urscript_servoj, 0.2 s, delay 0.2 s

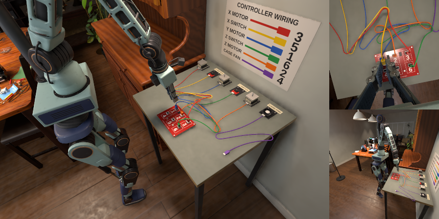R joints 39 27 15 130 5 14 -41, 418 -144 935, 22 5 -97, 17 -98 -1, 11. Torso joints 430. Base. Camera 227 -716 1507, 16 66 -73, 92 -36 -12
servoj([0.6850, 0.4711, 0.2646, 2.2638, 0.0877, 0.2464, -0.7148])
rq_move(235)
set_torso([0.430])
set_base([0.000, 0.000, 0.0000])

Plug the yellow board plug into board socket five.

servoj([1.2691, 0.5975, 0.6685, 2.4135, 0.0949, -0.0274, -0.9988])
rq_move(255)
set_base([0.000, 0.000, 0.0001])
